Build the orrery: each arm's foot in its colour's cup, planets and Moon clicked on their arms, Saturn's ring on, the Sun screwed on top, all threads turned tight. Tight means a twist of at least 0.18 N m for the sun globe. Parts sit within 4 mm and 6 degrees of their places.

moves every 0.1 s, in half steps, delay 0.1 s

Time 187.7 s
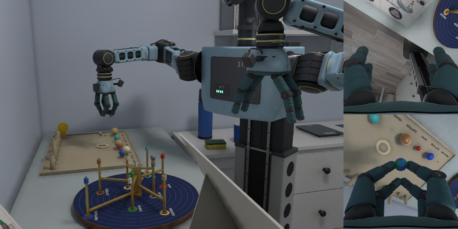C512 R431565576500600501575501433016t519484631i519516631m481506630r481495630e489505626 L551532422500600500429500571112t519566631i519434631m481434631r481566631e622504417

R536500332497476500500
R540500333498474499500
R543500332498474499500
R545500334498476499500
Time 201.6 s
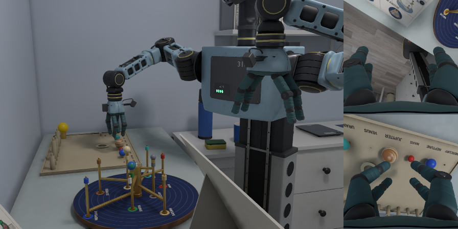C512 R441586580501600499547499412035t518474631i519525631m481526631r481474631e494502627 L551532422500600500429500570112t519566631i519434631m481434631r481566631e622504417

hold
hold
hold
R502500501
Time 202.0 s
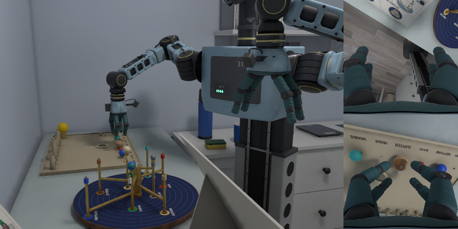C512 R442587586500600500543500410035t518474631i519525631m481526631r481474631e497500627 L551532422500600500429500571112t519566631i519434631m481434631r481566631e622503416

hold
hold
hold
R504500498
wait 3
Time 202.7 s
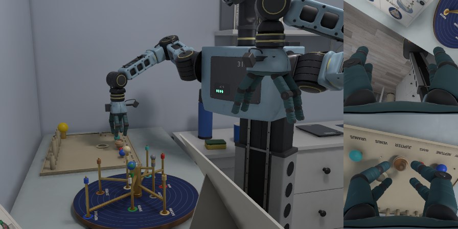C512 R442587586500600500543500410035t518474631i519525631m481526631r481474631e497500627 L551532422500600500429500571112t519566631i519434631m481434631r481566631e622504417

hold
R502526501
R502550501e480514497
R502562501
R502554501
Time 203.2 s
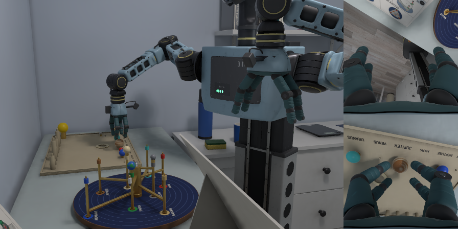C512 R442591585500600500543500410035t518474631i519525631m481526631r481474631e496501627 L551532422500600500429500571112t519566631i519434631m481434631r481566631e622504417

R502538501
R504524501
hold
R503506502
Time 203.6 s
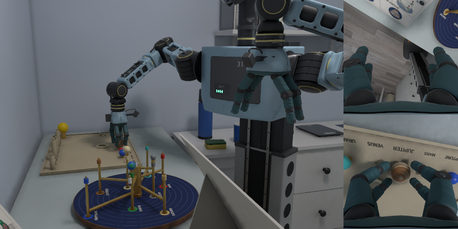C512 R442598585500600500543500410035t518474631i519525631m481526631r481474631e492503626 L550532422500600500429500570112t519566631i519434631m481434631r481566631e622504417

hold
R502500501
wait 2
Rt500504500i500494500m500495500r500505500
hold
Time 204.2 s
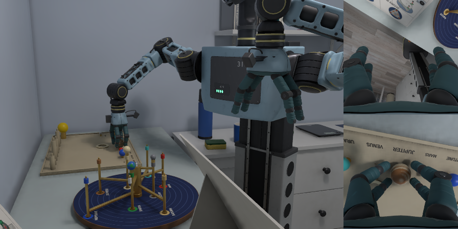C512 R442599585500600500543500410035t518474631i519525631m481526631r481474631e492503626 L551532422500600500429500571112t519566631i519434631m481434631r481566631e622504417

Rt500504500m500495500r500505500
Rt500504500i500495500m500495500r500505500
Rt500504500m500496500r500504500
Rt500504500
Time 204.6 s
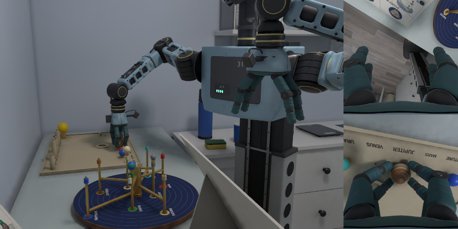C512 R442599585500600500543500410025t518479631i519520631m481520631r481480631e492503626 L551532422500600500429500571112t519566631i519434631m481434631r481566631e622504417

Ri500494498m500495498r500505498
Rt500505498i500489496m500491497r500510496
Ri500489496
Rt500506498i500489496m500492498r500509497
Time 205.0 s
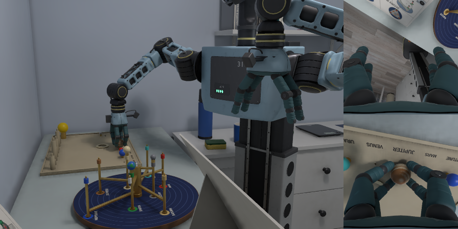C512 R442599585500600500543500410020t518481631i519517631m481516630r481483630e492503626 L551532422500600500429500571112t519566631i519434631m481434631r481566631e622504417

R503492500
R503480500
R499468482500504500500
R491456448500508500500i500489496
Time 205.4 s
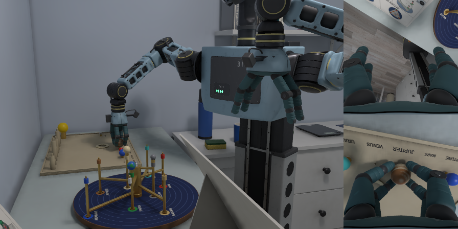C512 R442598585500600500543500410018t519482630i519517631m481515630r481484630e492503626 L551532422500600500429500570112t519566631i519434631m481434631r481566631e622504417

R486452409500514500500
R481454378500518500500
R481456358500522500500
R484458348500524500500t500506498i500488496m500492497r500510497
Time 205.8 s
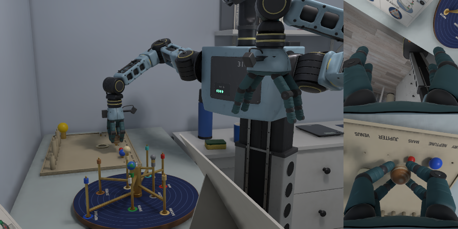C512 R440591574500600500537500407018t519482630i519517631m481515630r481484630e487505625 L551532422500600500429500571112t519566631i519434631m481434631r481566631e622504417

R488458346499524502500t500508497i500486495m500490496r500511496
R494458345499524502500t500509497i500484494m500488495r500513495
R499456344499524502500
R502456344497524500500i500485494
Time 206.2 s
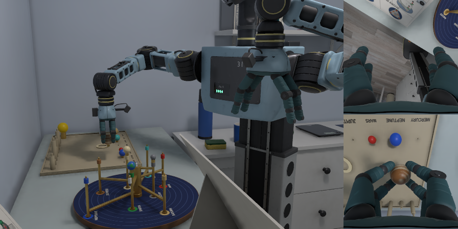C512 R437585549500600501524501403017t519482630i519516631m481515630r481485630e471512615 L550532422500600500429500571112t519566631i519434631m481434631r481566631e622504417

R508456343497524500500m500489496
R512458344497524500500e423538372
R518458346499524502500e435532364
R522456347499524502500e446524355
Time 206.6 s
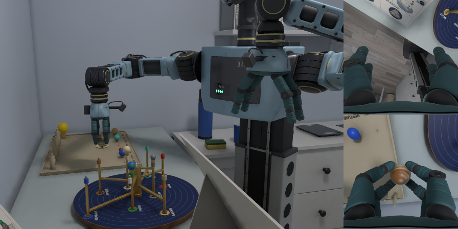C512 R437578523501600500511500401017t519483630i519516631m481515630r481485630e456521597 L551532422500600500429500571112t519566631i519434631m481434631r481566631e622504417

R527456348499524502500e459516352
R532456347499524502500
R535460354499524502500
R535462364499522502500
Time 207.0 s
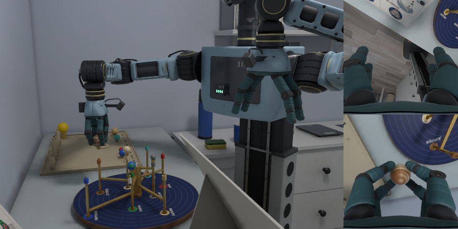C512 R440571498500600501497501400017t519483630i519516631m481515630r481485630e448524574 L551532422500600500429500571112t519566631i519434631m481434631r481566631e622504417

R534468385497518500500
R529474412497514500500
R519482442
R510490470
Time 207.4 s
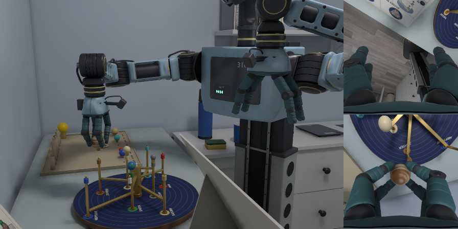C512 R445565478500600501486501401017t519483630i519516631m481515630r481485630e448524553 L551532422500600500429500571112t519566631i519434631m481434631r481566631e622504417

R503496490499502502500t499506498i500488495m500492497r500510497
Rt499504499i500490497m500494498r500507498
R500500503
hold
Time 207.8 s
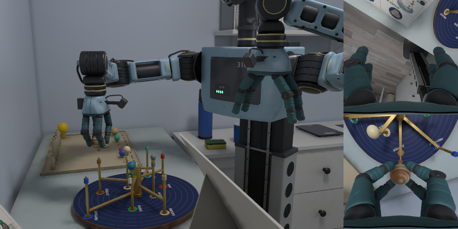C512 R446564474500600500484500401017t519482630i519516631m481515630r481484630e448523549 L551532422500600500429500571112t519566631i519434631m481434631r481566631e622504417

Rt500505498i501490496
R500508503
R499518502
R499522502
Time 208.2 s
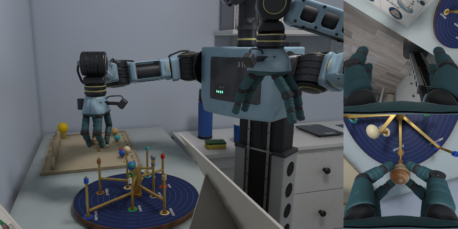C512 R446565474500600500484500401017t519482630i519516631m481515630r481484630e448523549 L551532422500600500429500570112t519566631i519434631m481434631r481566631e622504417

R499518502
R500514503
R500510503
R500510503
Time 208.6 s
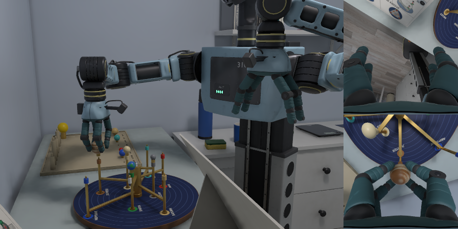C512 R446568474500600500484500401017t519482630i519516631m481515630r481484630e449525549 L551532422500600500429500571112t519566631i519434631m481434631r481566631e622504417

R502508501
R502508501
R502508501
hold
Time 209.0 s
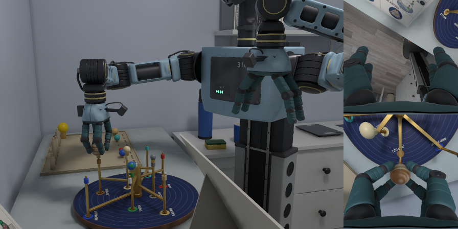C512 R446570474500600500484500401017t519482630i519516630m481515630r481484630e449525550 L551532422500600500429500570112t519566631i519434631m481434631r481566631e622504417

hold
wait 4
R501498506i501491496m501494497r501508497
hold
Ri501490497m501494498r501508497
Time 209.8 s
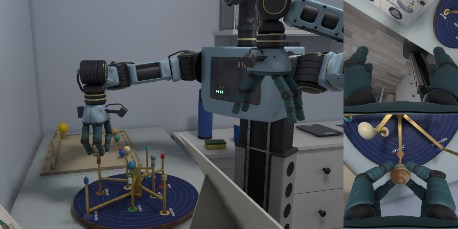C512 R446570474500600500484500401017t519482630i519516630m481515630r481484630e449526550 L551532422500600500429500571112t519566631i519434631m481434631r481566631e622504417

hold
hold
Rt500503499i501495498m501497499r501504499
Rt500499500i500500499m500500499r500499500
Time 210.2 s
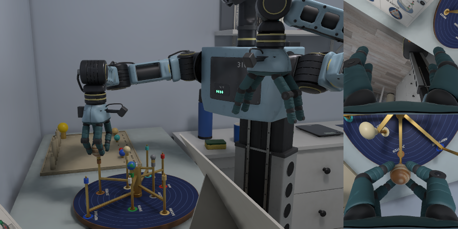C512 R446570474500600500484500401017t519482630i519516631m481515630r481484630e449526550 L551532422500600500429500570112t519566631i519434631m481434631r481566631e622504417

Rt500498500i500502500m500502500r500498500
Rt500496500i500504500m500504500r500496500
hold
hold
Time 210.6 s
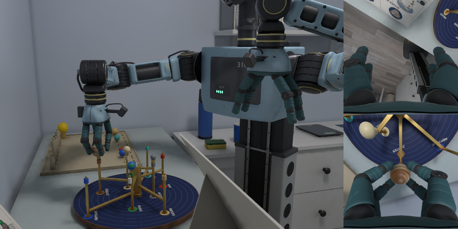C512 R446570474500600500484500401022t519480630i519518631m481517630r481482631e449526550 L551532422500600500429500571112t519566631i519434631m481434631r481566631e622504417

hold
Ri500503500m500503500r500497500
R502490501t500499500m500504500r500497500
R502474501t499498501m500504501r500497500
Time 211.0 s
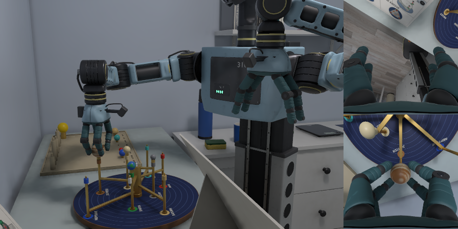C512 R446570474500600500484500401027t519478630i519522631m481520630r481479631e449526550 L551532422500600500429500571112t519566631i519434631m481434631r481566631e622504417

R502460501i500502500
R500456503
R489464504e499480494
R472478507e499484502
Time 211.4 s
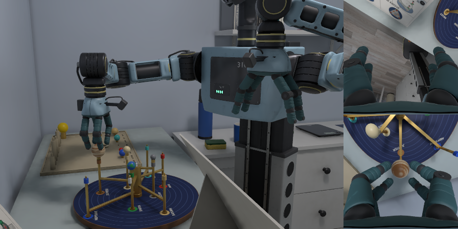C512 R446565474500600500484500401032t518476631i519524631m481524631r481477631e448524550 L551532422500600500429500571112t519566631i519434631m481434631r481566631e622504417

R467490508
R475496506498500499500
hold
hold
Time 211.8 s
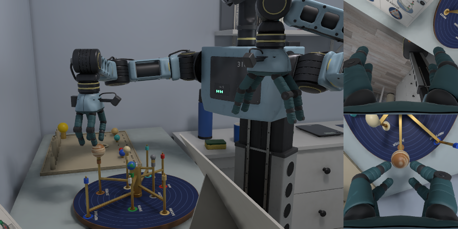C512 R441563475500600500484500401032t518476631i519524631m481524631r481477631e448522550 L551532422500600500429500571112t519566631i519434631m481434631r481566631e622504417

hold
hold
Rt500505500i500496500m500495500r500504500
hold
Rt500505500i500496500m500495500
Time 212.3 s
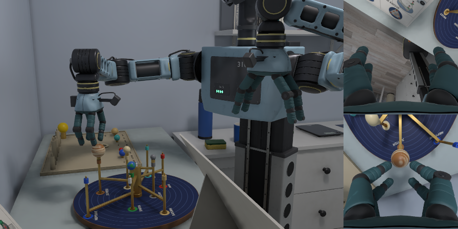C512 R441563475500600500484500401028t518478631i519523631m481522631r481478631e448522550 L551532422500600500429500570112t519566631i519434631m481434631r481566631e622504417

Rt500505500i500496500m500495500r500504500
Rt500505500i500496500m500495500r500504500
Rt500505500i500496500m500495500
Rt500505500i500496500m500495500r500504500
